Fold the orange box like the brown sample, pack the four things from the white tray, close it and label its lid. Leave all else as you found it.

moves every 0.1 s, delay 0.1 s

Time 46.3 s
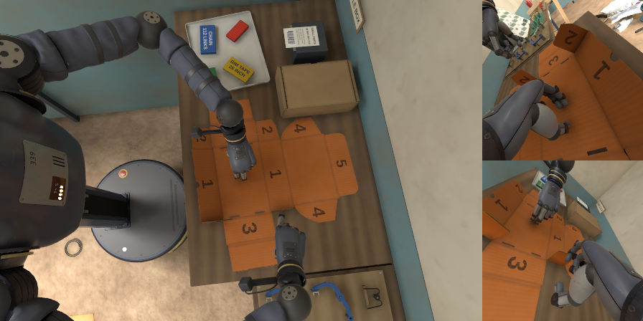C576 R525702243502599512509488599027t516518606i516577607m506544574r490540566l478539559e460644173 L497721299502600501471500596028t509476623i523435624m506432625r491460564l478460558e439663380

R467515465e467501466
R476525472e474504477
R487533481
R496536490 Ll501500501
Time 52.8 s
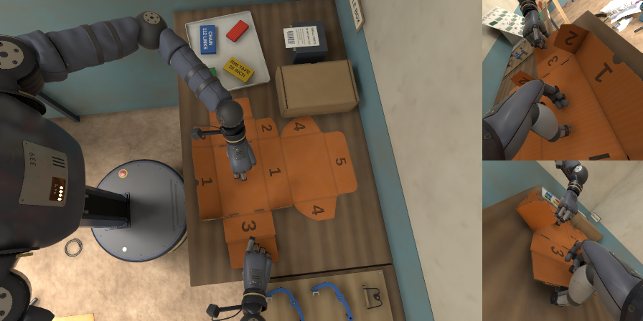C576 R508720234504593536509464593026t518519606i516577607m506544574r490540566l478539559e442658159 L497721299501600501471499596033t508481624i523435624m506433624r490459560l478459555e440663380

R502488504507500500500t499500500 Lt508485499m500502500r500499497
R502489497t499499500 L497520500l500499498
R505494484t499499500 Lt508486499r500499498
R506504478496500501500t499499500 Lt507489499i500498500m500499500
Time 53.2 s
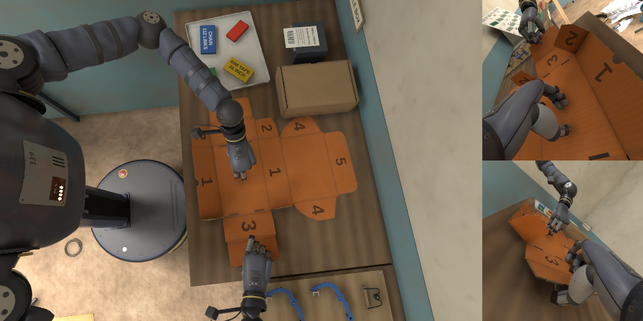C576 R508713234505589545509455589026t517519606i516577607m506544574r490540566l478539559e440659158 L497721299501600501471499596031t508481624i523435624m506434624r490458558l478459552e439663380

R506518482489500502500t499499500 Lt507491499m500498500r500500501l501500500
R505526490483500502500e509491503 Lt507492500i500497501m500497501r500501502l501501502
R505528495482500502500e513491506 L497520501r500501503
R504521498486500501500t500499500 Lt508488499i500498501m500500501
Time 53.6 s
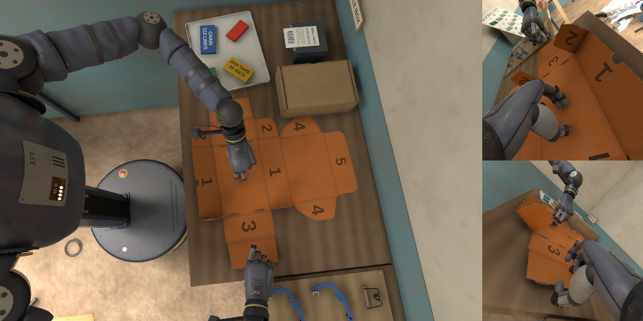C576 R509719227503595533509467594027t516518606i516577607m506544574r490540566l478539559e442657158 L497721299501600502471499596032t508482624i523435624m506433624r490458558l478459553e440663380

R503511499 L497520501t508487499i500499501m500501500r499500500
Li500499501r500500499l500500499
Lt507489500i500498501m500500499
Lm500499500
